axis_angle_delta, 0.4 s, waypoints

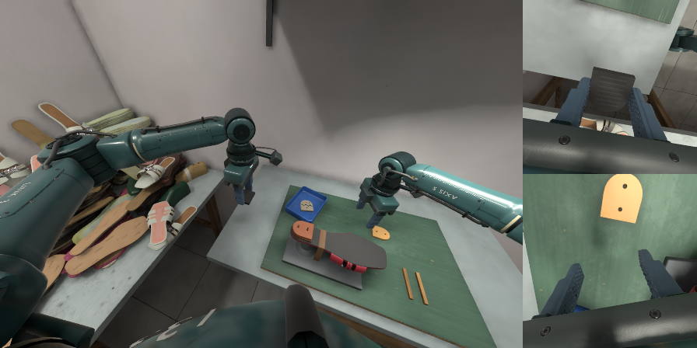R 530 -261 77, 1 0 -100, -99 -17 -1, 66. L 453 125 186, -1 0 -100, -98 18 1, 46. Base. Camera 113 15 552, 76 14 -64, 18 -98 0

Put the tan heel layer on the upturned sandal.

right position: -1.9 -6.5 -1.4; rotation: 0.02 0.00 -1.00 23.9
left position: 0.0 0.0 0.0; gripper: 3.5
base: 0.0 0.0 0.0
